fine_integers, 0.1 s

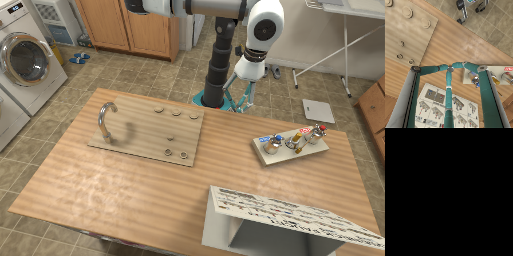R 403 -515 202, 0 2 -100, 87 48 1, 13, tips 0 -9 198, 15 8 199, -12 7 199. Base. Camera 571 -982 698, -36 47 -81, 75 66 5
40314,-51495,20188,-15920,-27028,-278,1335,0,-911,19841,1479,805,19888,-1156,655,19893,0,0,0

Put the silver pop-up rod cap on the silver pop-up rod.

47061,-48394,20315,-16011,-27043,-286,0,0,-220,19622,0,165,19386,170,114,19394,11,-11,2
